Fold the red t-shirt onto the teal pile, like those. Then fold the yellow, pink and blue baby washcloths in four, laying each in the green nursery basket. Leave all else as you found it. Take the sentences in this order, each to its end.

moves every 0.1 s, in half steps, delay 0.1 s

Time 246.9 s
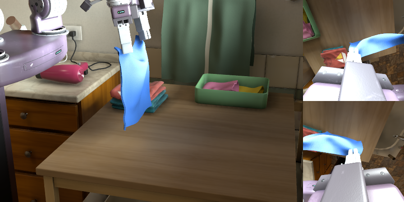C520 R485576549514599501513499401004e416487553 L497575591523595479433500426002e435481632

hold
hold
hold
hold
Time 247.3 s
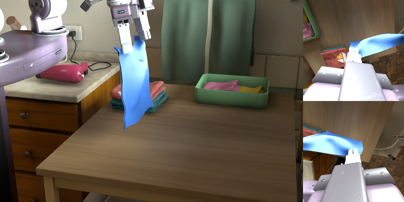C520 R485576549514599501513499401004e416487553 L497575591523595479433500426002e435481632

hold
hold
hold
hold
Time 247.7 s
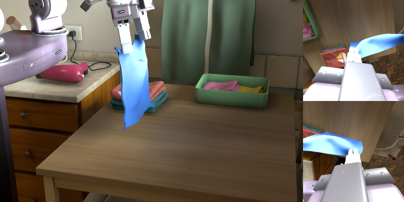C520 R485576549514599501513499401004e416487553 L497575591523595479433500426002e435481632

hold
hold
hold
hold
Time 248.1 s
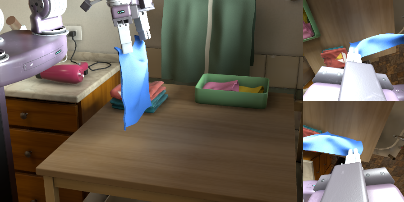C520 R485576549514599501513499401004e416487553 L497575591523595479433500426002e435481632

hold
hold
hold
hold
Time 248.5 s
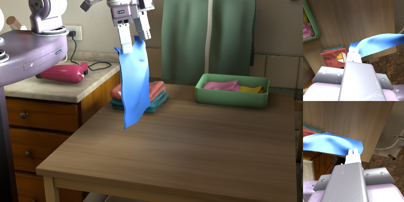C520 R485576549514599501513499401004e416487553 L497575591523595479433500426002e435481632

hold
hold
hold
hold
